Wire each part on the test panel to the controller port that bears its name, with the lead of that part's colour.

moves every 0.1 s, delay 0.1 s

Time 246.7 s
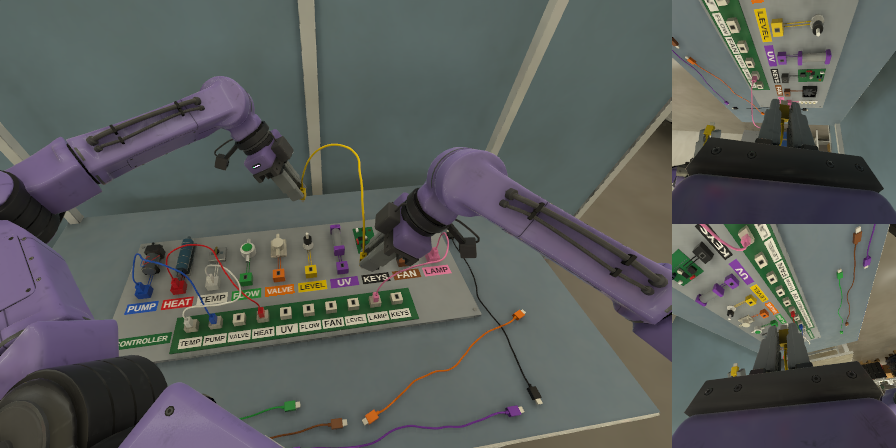C547 R516605329451587506488500401015e603572269 L482605372550587494512500599015e399562313

R500535500 L500535501
R501553501e501531497 L500553501
R501560503e500535496 L500560501
R500564506500497501500e494538498 L501564497501496500500
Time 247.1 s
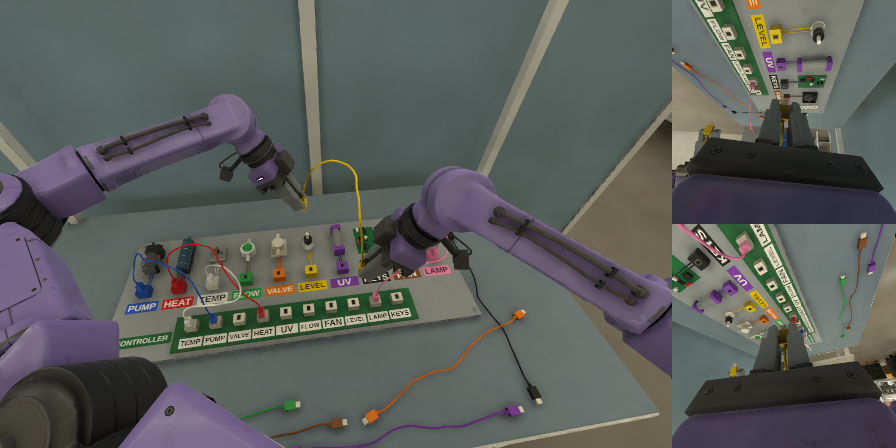C547 R516615329451587506488500401015e603577269 L482615373550587493513500599015e400564314

R499563510501493501500e487534502 L501563491501492500500
R498558516501487500500e476531508 L502558483501486500500
R497551521501483500500e467526512 L502551478500483500500
R497541522500483500500e463520514 L502541478500482500500
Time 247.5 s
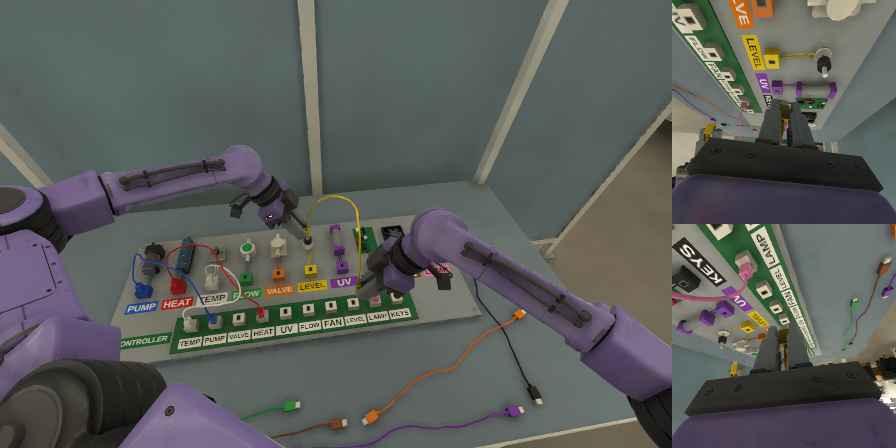C547 R515637333450586502496500400015e599590269 L483637370550587498504500600015e398569313

R497530519501485500500 L502530481500485500500
R498517512501491500500 L502517488500491500500
L502507494500496500500
R501501501 L501501498
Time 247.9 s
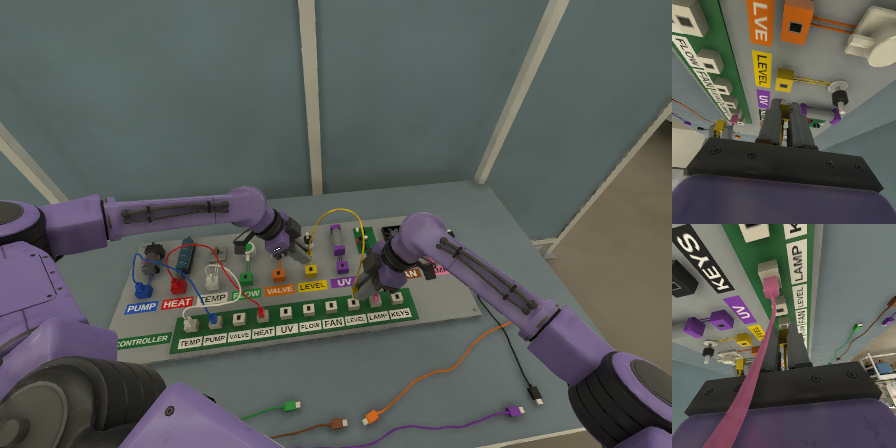C547 R514650339450586492515500401015e587596273 L484650363549587507485500599015e396571310

hold
R500500500
hold
hold
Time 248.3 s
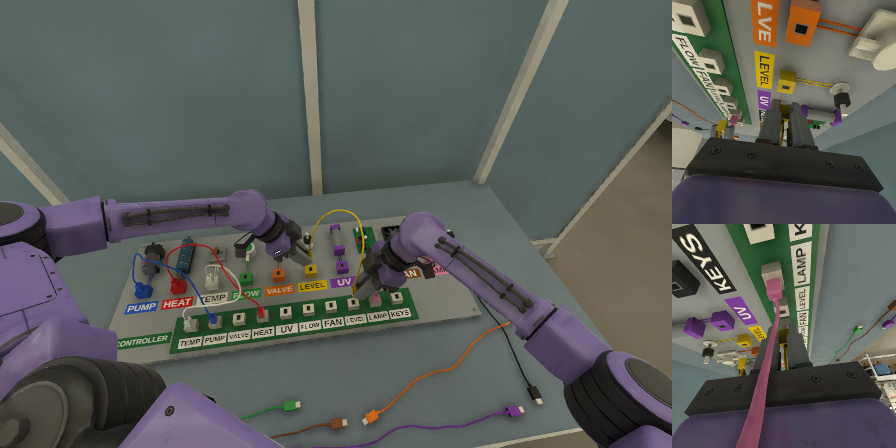C547 R514650340450586492515500401015e587596273 L484650363549587508484500599015e396572310

hold
hold
R500506500 L500506500
R499513500 L500513500
R499516500 L499516500
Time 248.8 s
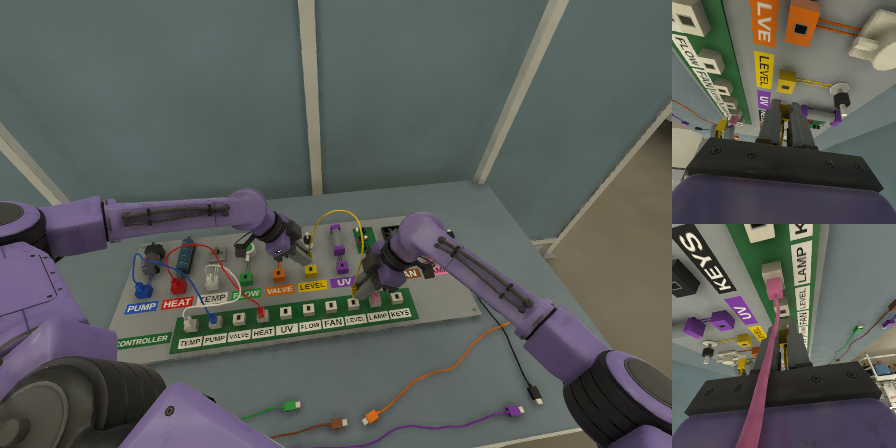C547 R514650340450586492515500401015e586596273 L484650363549587508484500599015e396572310

R500514501 L500514500
R501511500 L500511500
R500510500 L500510499
R500510500 L500509500
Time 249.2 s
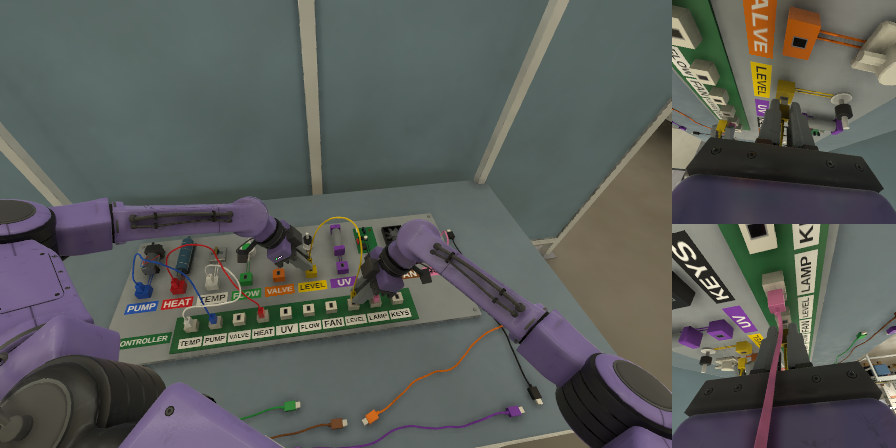C547 R514656340450586492516500401015e585598273 L484656363549587508484500599015e397572312

R500510500 L500510500
R500508499 L500509500
hold
R499506500499499499500
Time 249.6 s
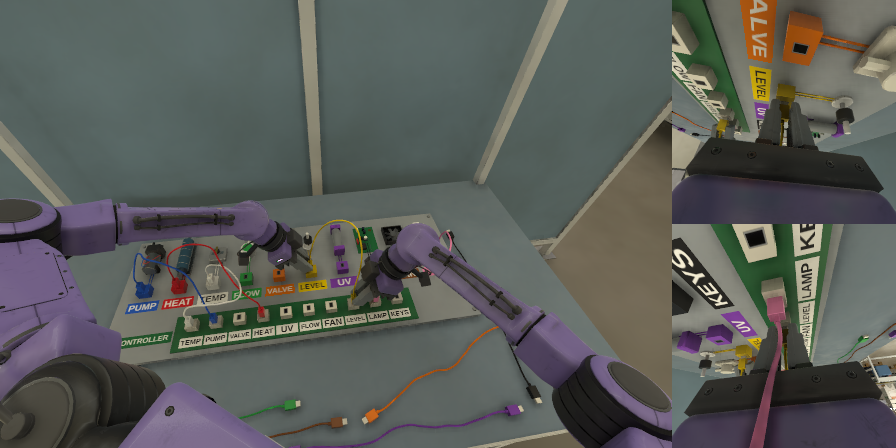C547 R514658341450586493515501401015e584599274 L484658364550586509484499599015e398573314

L500507500
hold
hold
R499509500 L500510500
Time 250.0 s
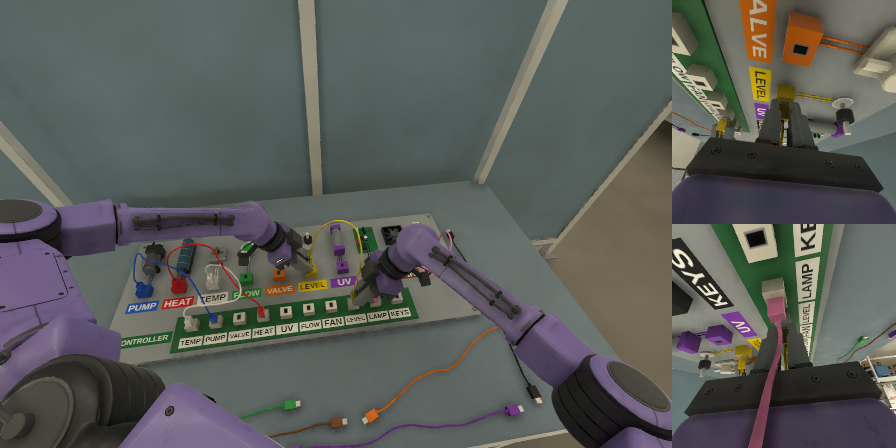C547 R514658341450586493516501401015e584599274 L484658364550586509484499599015e398573313

R499513500e495508498 L500513500
R499515500 L500515500
R499516500 L500516500
R499513500 L500515501
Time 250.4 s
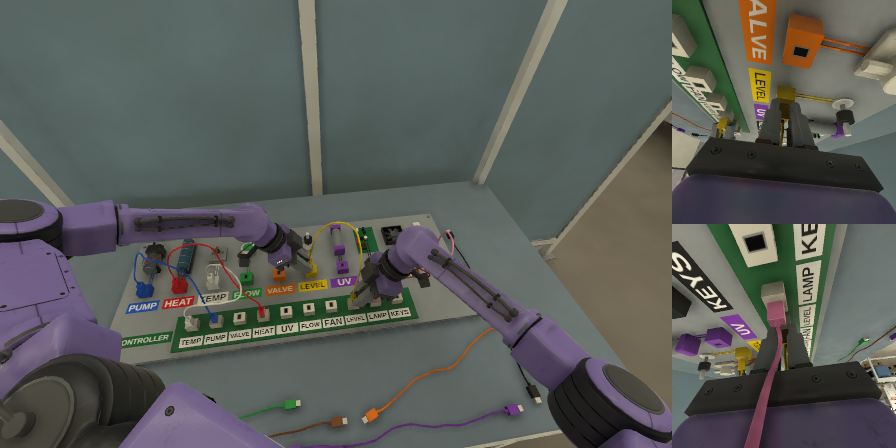C547 R514660341450586493516501401015e584600274 L484659364550586509484499599015e398573314

hold
hold
R499512500 L500511501
R499505500 L500505501
R499498500 L500498501
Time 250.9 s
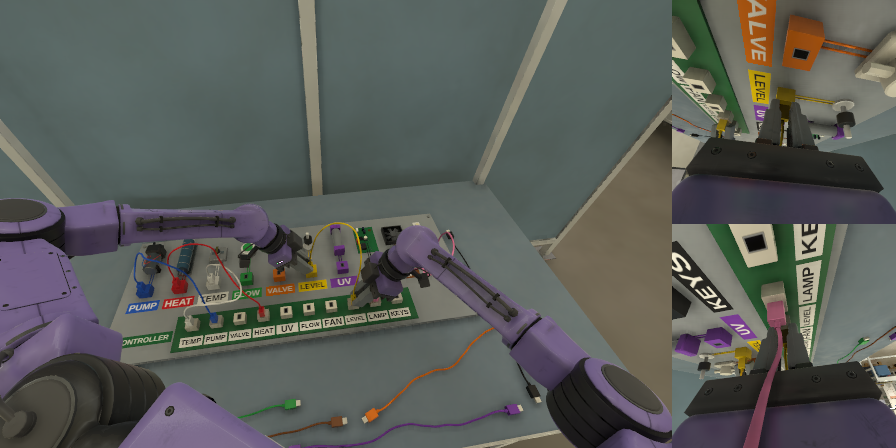C547 R514660341450586493516501401015e583600274 L484659364550586509484499599015e398573315

R499497500 L500497501
hold
R500497500 L500497500
hold
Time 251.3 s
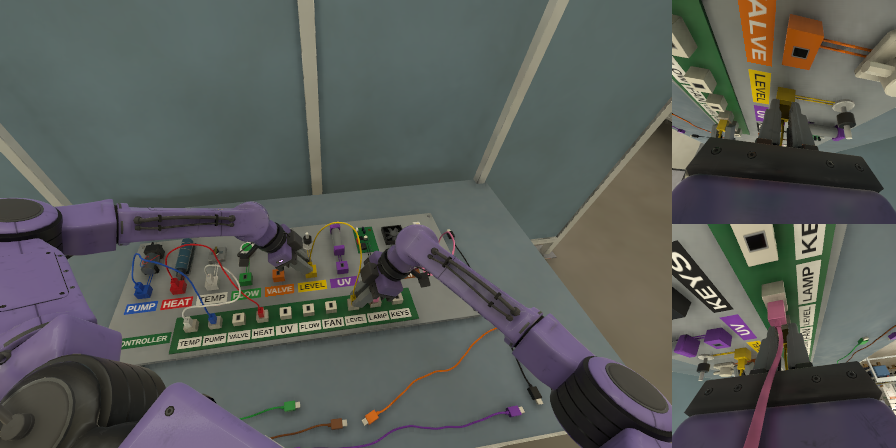C547 R514659340451587492516500401015e584599273 L484659363549587507484500599015e398572313

hold
hold
hold
R500498500500500501513 L500498500501500499513
R500499500500501501521 L499498500501500499521
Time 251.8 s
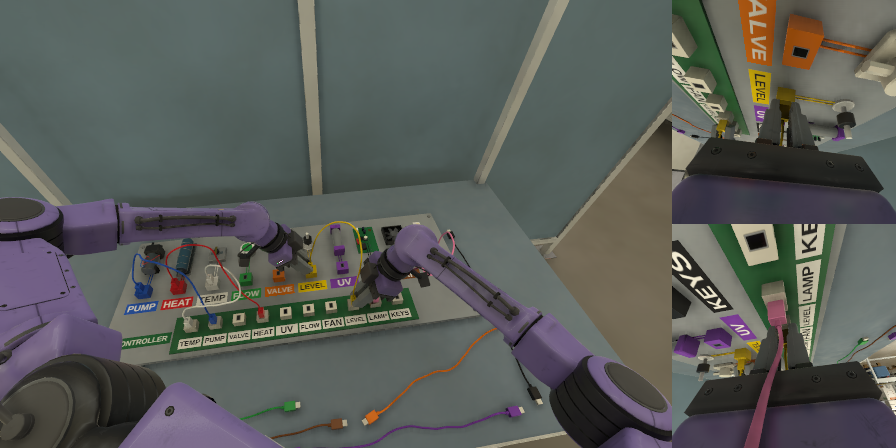C547 R514659339451587492516500401015e584599273 L484659362549587507484500599015e398572313

R500499499500506500500 L494491498
R500500499500513500500 L489482498
R501498498500518500500e520502491 L486469498
R503497497500522500500 L484462497
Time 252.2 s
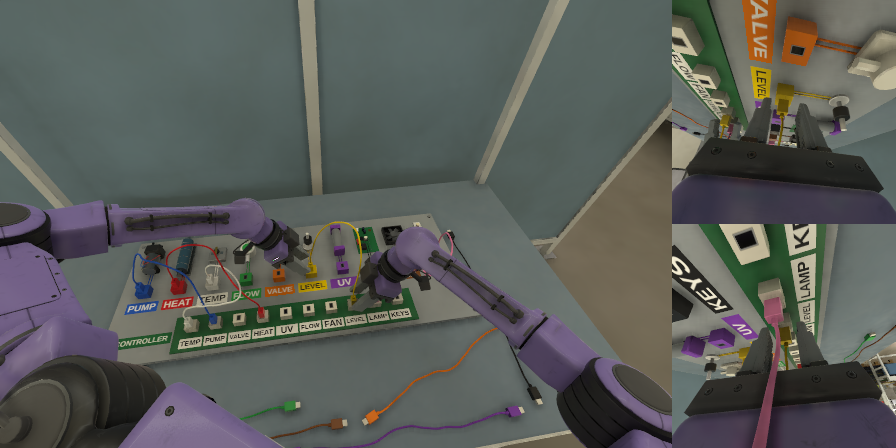C547 R514659340450587497506500400036e586599272 L482654363550586508484499599036e396572310

R505496495500523500500 L486457497499500501500
R507494493500523500500e525496488 L489455497
R510488485500521500500e530492485 L493454499499500504500
R511478477500518500500e533486484 L496454499499500506500
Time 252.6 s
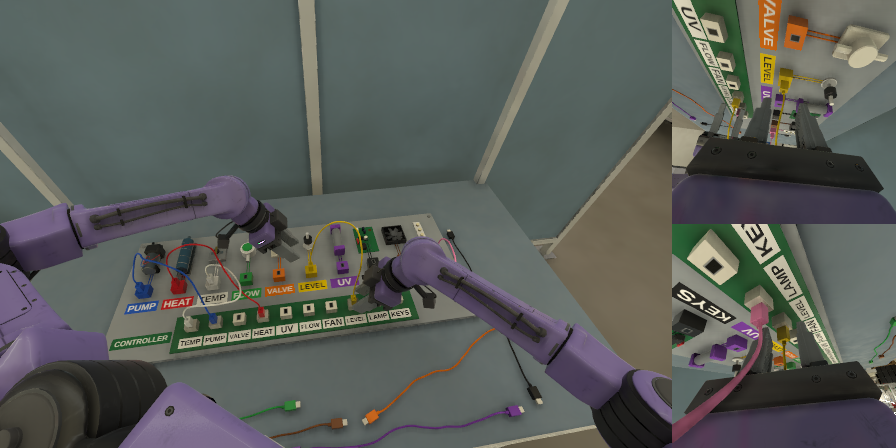C547 R516657338452587511478500402036e595598269 L477639362549587508484500599036e390573303

R508462473500510497500e528475490 L499453499499500508500
R503449476499502494500e517467499 L501453499498500510500
R499439483497496491500e503458510 L503454499498500511500
R497436490496493489500e493453516 L505456497498499512500
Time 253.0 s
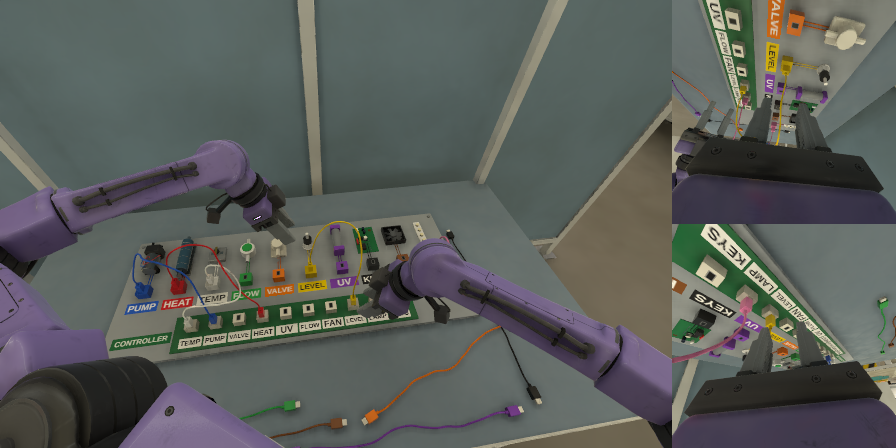C547 R518643330457589516467501406036e605591265 L476622362540591507484500599036e390571303

R498434496495491487500e486448518 L510461488498498513500
R503435498496490486500 L514467477497497512500
R518440500496487485500e486452509 L518476467497496511500
R534447502497485485500e493460502 L520484462497496510500
